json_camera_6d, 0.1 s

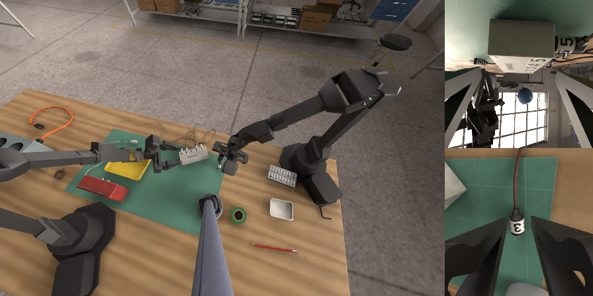R 0 65 670, -37 51 77, 90 39 18, 22. L -199 33 665, 82 4 56, -28 -84 47, 66. Camera 649, 0 -49 -87
{"right": {"position": [0.000, 0.065, 0.670], "rotation": [0.207, -0.765, 0.610, 0.904, 0.388, 0.180], "gripper": 0.022}, "left": {"position": [-0.199, 0.033, 0.665], "rotation": [-0.491, 0.543, 0.681, -0.281, -0.839, 0.466], "gripper": 0.066}}

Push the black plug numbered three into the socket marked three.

{"right": {"position": [-0.005, 0.073, 0.679], "rotation": [0.204, -0.761, 0.615, 0.903, 0.390, 0.183], "gripper": 0.022}, "left": {"position": [-0.190, 0.036, 0.675], "rotation": [-0.490, 0.546, 0.680, -0.281, -0.837, 0.469], "gripper": 0.066}}
